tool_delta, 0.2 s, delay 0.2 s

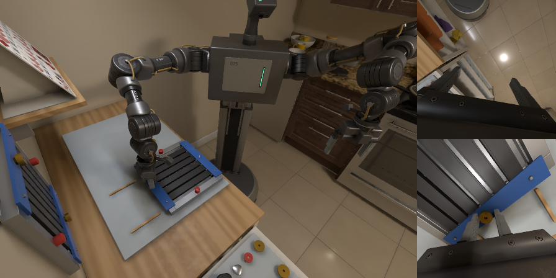R -205 710 524, 0 100 0, 21 0 -98, 34. L 510 502 523, 0 100 0, 100 0 -8, 110. Base. Camera 1621, 3 66 75, 100 -4 0

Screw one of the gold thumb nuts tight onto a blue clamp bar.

R501500500500500479486 L500500500 B500500500
